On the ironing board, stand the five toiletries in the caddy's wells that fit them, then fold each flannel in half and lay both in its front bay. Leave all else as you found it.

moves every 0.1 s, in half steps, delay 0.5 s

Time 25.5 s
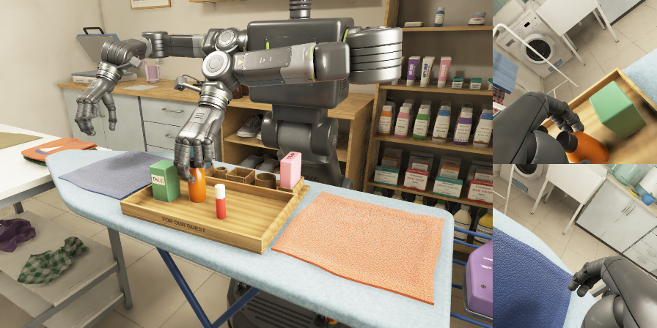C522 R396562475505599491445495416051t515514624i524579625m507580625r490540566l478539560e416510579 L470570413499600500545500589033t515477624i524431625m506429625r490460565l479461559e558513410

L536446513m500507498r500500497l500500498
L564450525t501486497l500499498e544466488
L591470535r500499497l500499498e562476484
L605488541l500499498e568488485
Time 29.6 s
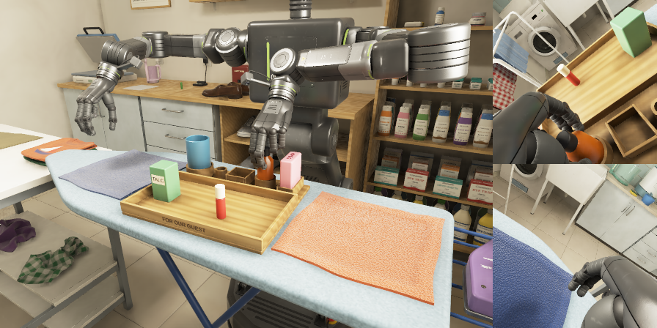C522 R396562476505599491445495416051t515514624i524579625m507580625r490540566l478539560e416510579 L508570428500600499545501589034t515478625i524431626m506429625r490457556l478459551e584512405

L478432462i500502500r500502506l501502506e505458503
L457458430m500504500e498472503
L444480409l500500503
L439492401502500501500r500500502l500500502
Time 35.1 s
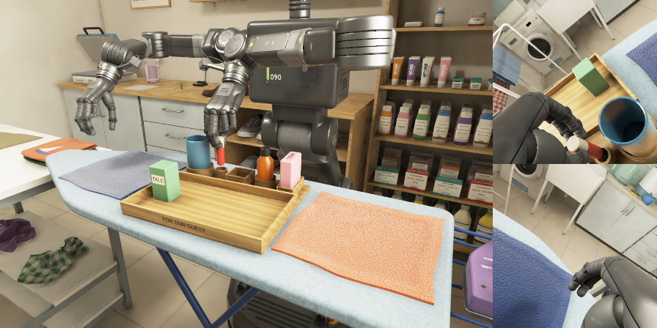C522 R396562476505599491445495416051t515514624i524579625m507580625r490540566l478539560e416510579 L482563442500600500545500589011t515467624i524442625m506440625r490458556l478458551e553508412

L498508499
L499512497
L501514498
L503518499
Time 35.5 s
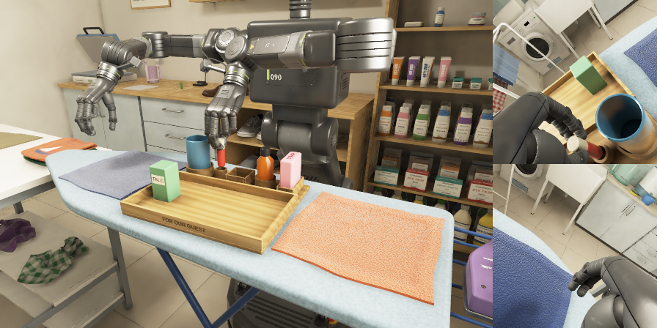C522 R396562475505599491445495416051t515514624i524579625m507580625r490540566l478539560e416510579 L482563442500600500545500589011t515467624i524442625m506440625r490458556l478458551e553508412

L503524499
L503524499
L503518499
L502508501
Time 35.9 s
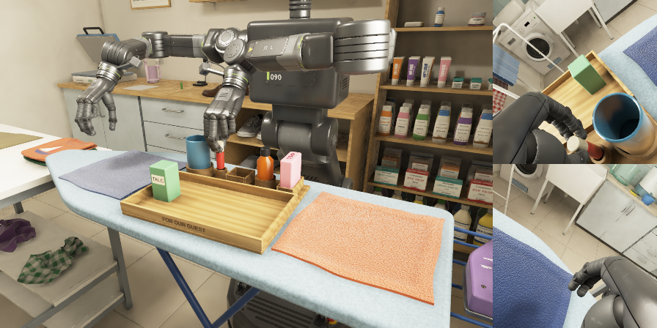C522 R396562476505599491445495416051t515514624i524579625m507580625r490540566l478539560e416510579 L481565441501600500545500589011t515467624i524442625m506440625r490458556l478458551e553509412

hold
hold
hold
L503500499t501493498i499504499m500504499
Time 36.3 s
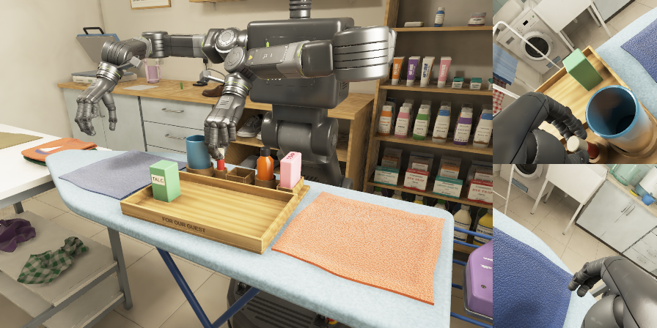C522 R396562476505599491445495416051t515514624i524579625m507580625r490540566l478539560e416510579 L481570441501600500545500589011t515467624i524442625m506440625r490458556l478458551e553512412

Lt501500500i500501500m500501500
L503500499t500501500i500499500m500499500
L503498499t500501500i500498500m500498500
L503488499t500501500i500498500m500497500
L499474497t500502500i500497500m500497500
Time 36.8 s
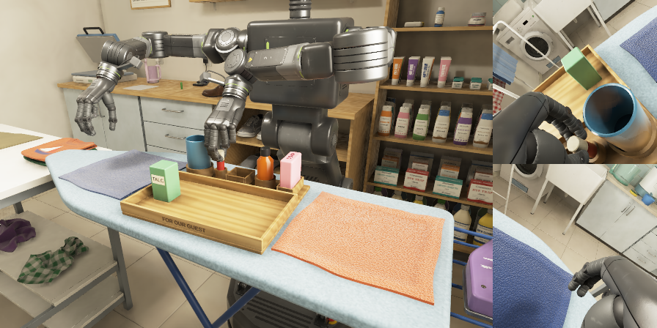C522 R396562476505599491445495416051t515514624i524579625m507580625r490540566l478539560e416510579 L481571441501600500545500589011t515467624i524442626m506440626r490458556l478458551e552513412

L489452487t500508500i500491500m500492500r500500503l500501501
L475438475t500513500i499486500m500488500r500501504l501502505e495460504
L452446455t500516500i499483500m500484500r501503504l500501504e489464508
L433466439t500515500i500484500m500485500r500501505l500501502e483482509
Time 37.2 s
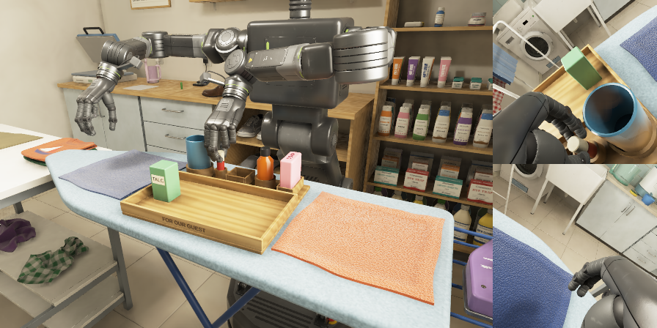C522 R396562476505599491445495416051t515514624i524579625m507580625r490540566l478539560e416510579 L481570441501600500545500589016t516469624i524439626m506438626r490458556l478458551e552512412

L419484427r500500504l500500502e472498514
L420494425501502503500r500499503e465504517
L425498430r500500502e468508516
L436498439r500500502l500500502e467508518
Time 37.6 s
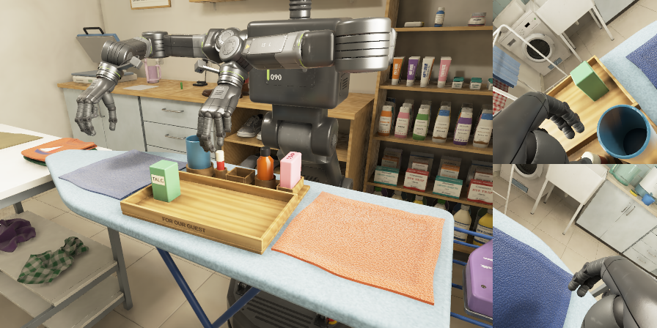C522 R396562476505599491445495416051t515514624i524579625m507580625r490540566l478539560e416510579 L476560437501600500545500589042t515482625i524425626m506425626r490459560l478460555e552506413

L456502457e471510516
L474502474e480506512
L490504490l501500501e490506506
Le496502503
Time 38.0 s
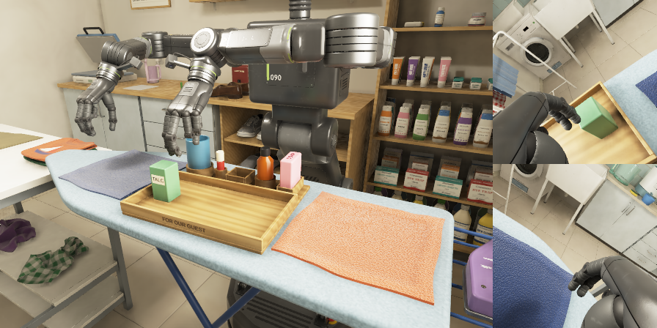C522 R396562475505599491445495416051t515514624i524579625m507580625r490540566l478539560e416510579 L460558422501600500546499589061t515492625i524415626m506415626r490460564l478460557e546506415

L502500501
hold
hold
hold
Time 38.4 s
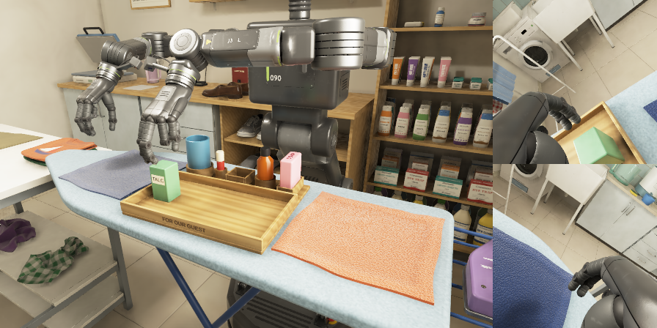C522 R396562475505599491445495416051t515514624i524579625m507580625r490540566l478539560e416511579 L453559416500600500546500589062t515492625i524415626m506415626r490460566l478460559e543508418

hold
L502506501t500496500i499503500m500503500
L502518501
L502536501500498500500t500499500i500499500m500501500
L504546500t500495500i500502500m500503499r500500499
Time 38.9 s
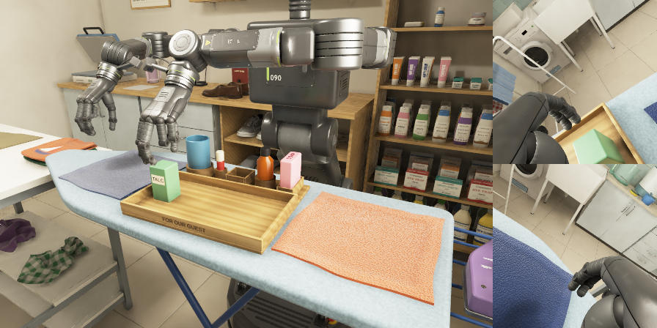C522 R396562475505599491445495416051t515514624i524579625m507580625r490540566l478539560e416511579 L453559416500600500546500589062t515492625i524415626m506415626r490460566l479460559e542508418

L504542500t499499500r500501500
L502528501t499496500i500504500m500505500r500500501
L502512501t500496500i500504500m500505501
Lt500496500i500505500m500505500
Lt500496500i500506500m500506500
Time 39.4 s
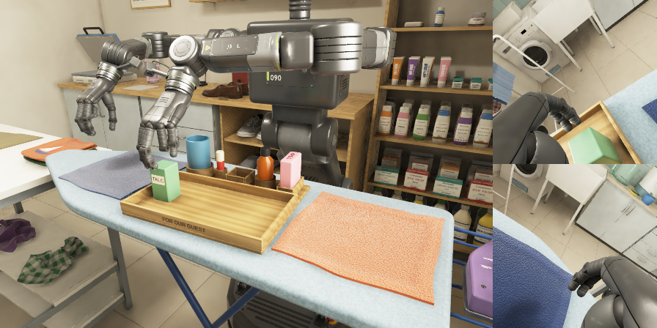C522 R396562475505599491445495416051t515514624i524579625m507580625r490540566l478539560e416511579 L453564416500600500545500589057t516489625i524416626m506418626r490460566l479460559e542512418

Lt500496500i500506500m500506500r500500499
Lt500501500i500506500m500501500
Lt500499499i500502499m500502499
Lt500492499i500503499m500504499r500500499
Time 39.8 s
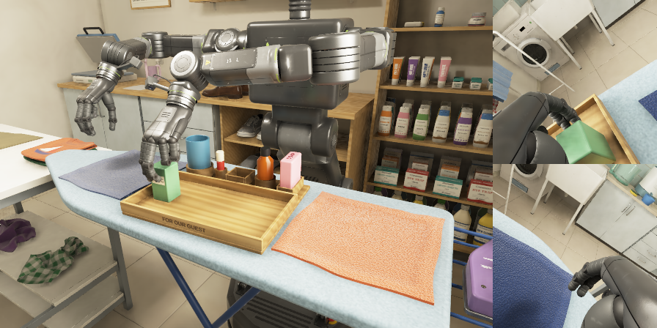C522 R396562475505599491445495416051t515514624i524579625m507580625r490540566l478539560e416511579 L453570416500600500545500589047t515484625i524421626m506424626r490460567l479460559e542514418

Lt501486498i500505499m500506498r500500497l500500498
Lt501483498i499507499m500507498
L502490501r500500497l501500497
L502476501i499508498m500508497r500500497e496482503
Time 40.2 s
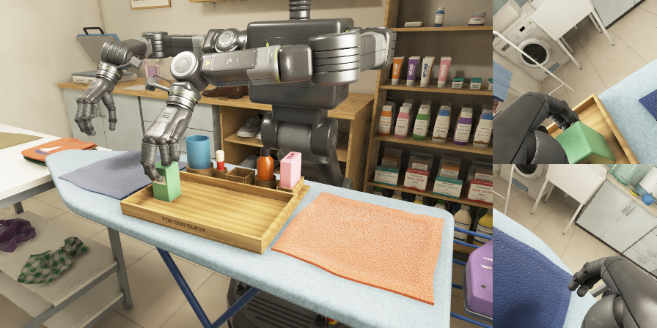C522 R396562475505599491445495416051t515514624i524579625m507580625r490540566l478539560e416511579 L453570416500600500545500589042t515484625i524427626m506427626r490460566l479460559e542514418

L508458514t501485497r500500497l501499498e499470502
L521444537m499508498r500500497l500500498
L546448553
L573470557i499507499r500499497l500500498
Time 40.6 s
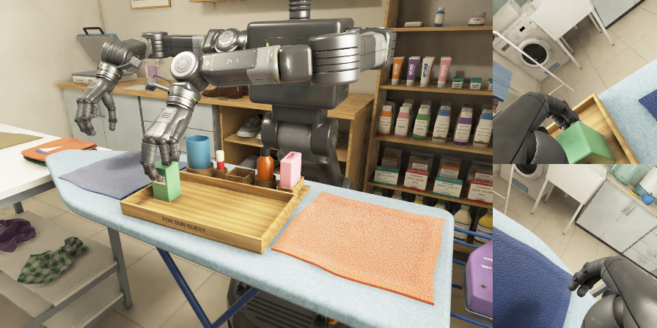C522 R396562475505599491445495416051t515514624i524579625m507580625r490540566l478539560e416511579 L453570416500600500545500589039t515482625i524427626m507428625r490460563l479460557e542514418

L595488531
L607496489e584494460
L614498473r499499498l500499498e598492461
L614500489e597496467
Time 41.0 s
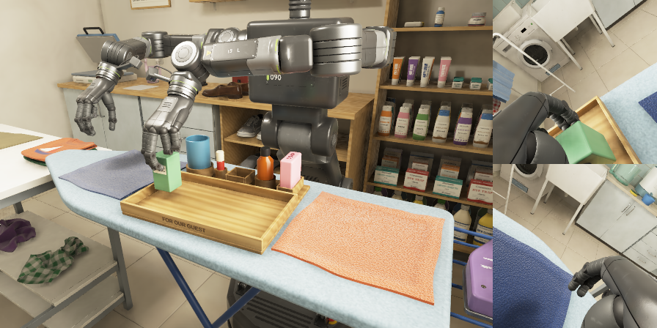C522 R396562475505599491445495416051t515514624i524579625m507580625r490540566l478539560e416510579 L455562420500600500545500589039t515482625i524428625m506428625r490460560l479460554e544508417

L600500526e565498482
L578502562r500498499l500499499e526496494
L550504570
L529512551
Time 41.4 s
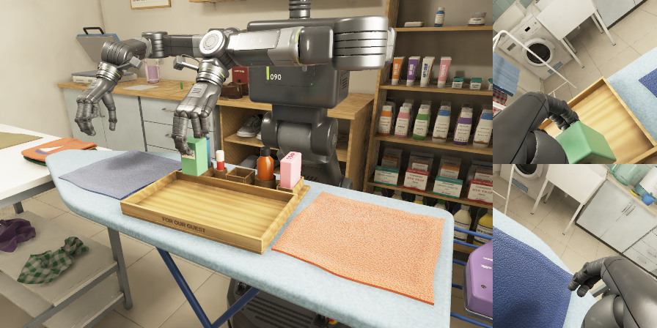C522 R396562476505599491445495416051t515514624i524579625m507580625r490540566l478539560e416511578 L474559424499600500545501589039t515482624i523427625m506428625r490459557l479460553e560507409

L513514526
hold
hold
hold
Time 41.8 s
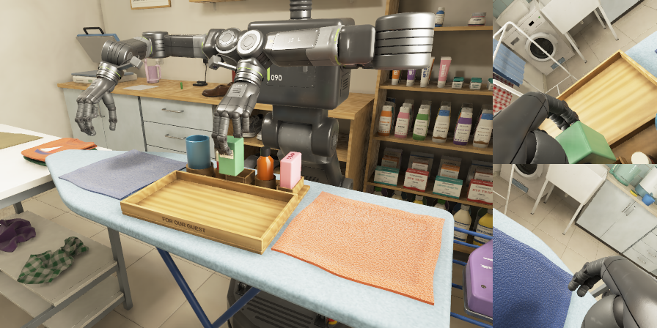C522 R396562475505599491445495416051t515514624i524579625m507580625r490540566l478539560e416510579 L492560430499600500545500589039t515482624i523427625m506428625r490457556l478458551e568506407

hold
L502500501498502499500
L500502500
L500502500499502497500
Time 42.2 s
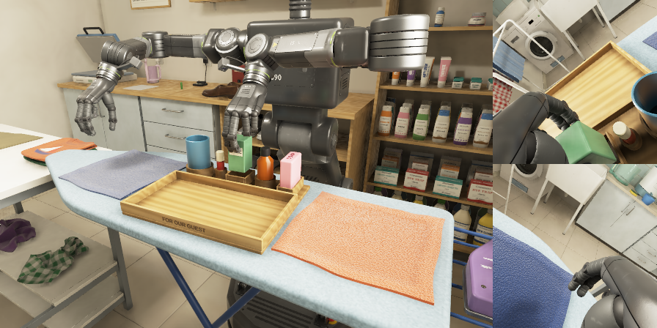C522 R396562476505599491445495416051t515514624i524579625m507580625r490540566l478539560e416510579 L494562435500600500545500589039t515482624i523427625m506428625r490457555l478458550e567507407

L500504500499502497500
L500506500
L502512501500502500500
L503520499
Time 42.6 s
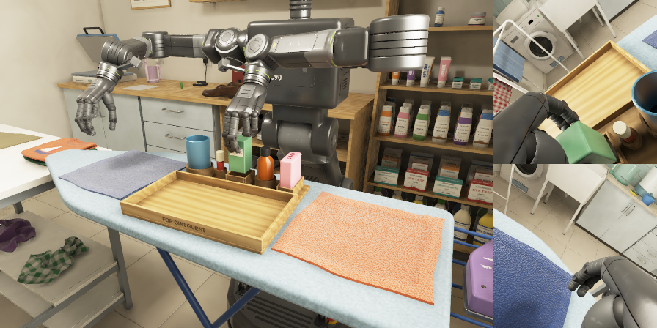C522 R396562476505599491445495416051t515514624i524579625m507580625r490540566l478539560e416510579 L494562435500600499546501589039t515482624i523427625m506428625r490457555l478458550e566507407

L503526499
L503522499
L502516501
hold
